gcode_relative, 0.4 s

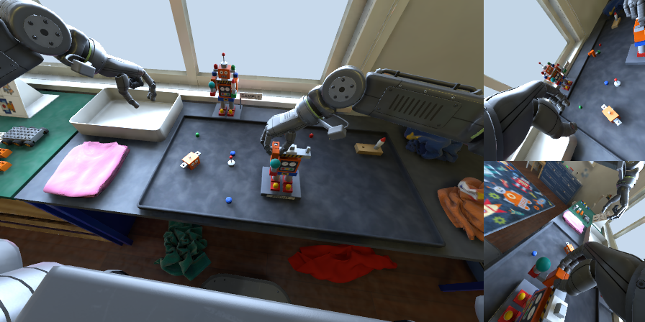R 447 -32 199, -1 1 -100, -2 100 1, 13, tips 13 26 104, 20 51 106, 5 51 105, -8 36 47, -18 35 43. L 499 320 281, 0 0 -100, -87 50 0, 30, tips 13 -18 104, 20 -60 105, 5 -61 105, -9 -34 55, -18 -33 49. Base. Camera 128 12 552, 61 8 -79, 14 -99 0

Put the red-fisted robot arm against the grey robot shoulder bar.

T1 G91 G1 X0.3 Y-0.7 Z-4.1 A0.0 B0.0 C0.0 S0.3
T2 G91 G1 X0.0 Y0.0 Z0.0 A0.0 B0.0 C0.0 S30.2
